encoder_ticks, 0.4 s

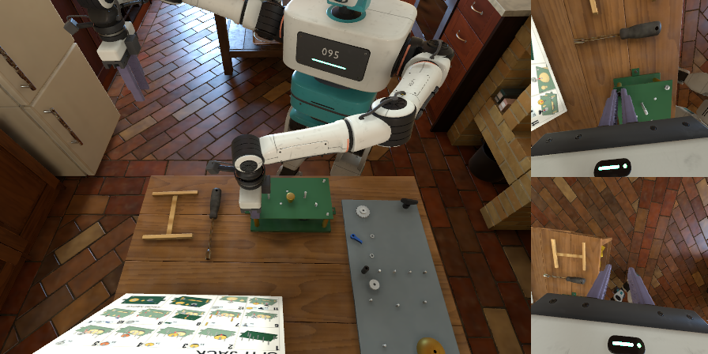R joints 132 62 -112 81 -74 108 -101, 450 -441 280, 0 0 -100, -88 -48 0, 40. L joints 99 -2 -103 53 -75 85 -8, 552 -14 100, 0 0 -100, -88 -48 0, 9. Torso joints 372. Base. Camera 844 210 812, -47 -30 -83, -49 87 -3
3550,2758,772,2967,1208,3281,898,40,3172,2029,878,2649,1194,3018,1952,9,372,0,0,2048

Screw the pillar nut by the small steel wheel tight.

3550,2758,772,2967,1208,3281,898,40,3157,2035,910,2657,1159,3031,1399,0,372,0,0,2048
